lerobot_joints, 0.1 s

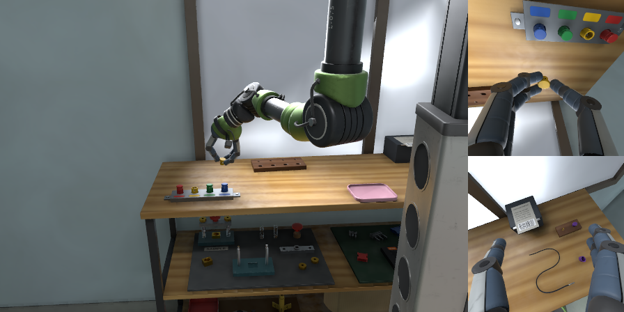R joints 2 -3 106 43 -64 70, 606 -174 203, 71 -6 -71, -9 -100 0, 126, tips 0 -75 146, 12 74 147, -12 74 147. L joints 33 -6 98 -44 -61 -93, 422 530 105, 31 23 -92, -22 96 17, 11, tips 0 15 145, 12 -14 146, -12 -14 147. Torso joints 736. Base. Camera -615 285 494, 92 18 -34, 18 -98 -3
{"right_j1.pos": 1.7, "right_j2.pos": -3.0, "right_j3.pos": 105.8, "right_j4.pos": 43.1, "right_j5.pos": -63.6, "right_j6.pos": 70.4, "right_grip.pos": 100, "right_thumb_x.pos": 0.0, "right_thumb_y.pos": -74.9, "right_thumb_z.pos": 145.6, "right_index_x.pos": 11.5, "right_index_y.pos": 73.7, "right_index_z.pos": 146.7, "right_middle_x.pos": -11.5, "right_middle_y.pos": 73.6, "right_middle_z.pos": 146.7, "left_j1.pos": 33.5, "left_j2.pos": -5.7, "left_j3.pos": 98.4, "left_j4.pos": -44.4, "left_j5.pos": -60.9, "left_j6.pos": -93.4, "left_grip.pos": 9, "left_thumb_x.pos": 0.0, "left_thumb_y.pos": 14.5, "left_thumb_z.pos": 145.3, "left_index_x.pos": 11.5, "left_index_y.pos": -13.6, "left_index_z.pos": 146.1, "left_middle_x.pos": -11.5, "left_middle_y.pos": -13.5, "left_middle_z.pos": 146.5, "t1.pos": 736.0, "forward.pos": 0.0, "left.pos": 0.0, "turn_left.pos": 0.0}

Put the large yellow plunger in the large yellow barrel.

{"right_j1.pos": 1.7, "right_j2.pos": -3.0, "right_j3.pos": 105.9, "right_j4.pos": 43.1, "right_j5.pos": -63.6, "right_j6.pos": 70.4, "right_grip.pos": 100, "right_thumb_x.pos": 0.0, "right_thumb_y.pos": -74.8, "right_thumb_z.pos": 145.6, "right_index_x.pos": 11.5, "right_index_y.pos": 73.6, "right_index_z.pos": 146.8, "right_middle_x.pos": -11.5, "right_middle_y.pos": 73.6, "right_middle_z.pos": 146.8, "left_j1.pos": 41.5, "left_j2.pos": 0.0, "left_j3.pos": 94.7, "left_j4.pos": -37.5, "left_j5.pos": -65.6, "left_j6.pos": -110.1, "left_grip.pos": 7, "left_thumb_x.pos": 0.0, "left_thumb_y.pos": 13.0, "left_thumb_z.pos": 144.8, "left_index_x.pos": 11.5, "left_index_y.pos": -12.3, "left_index_z.pos": 145.6, "left_middle_x.pos": -11.5, "left_middle_y.pos": -12.8, "left_middle_z.pos": 146.5, "t1.pos": 735.9, "forward.pos": 0.0, "left.pos": 0.1, "turn_left.pos": 0.0}
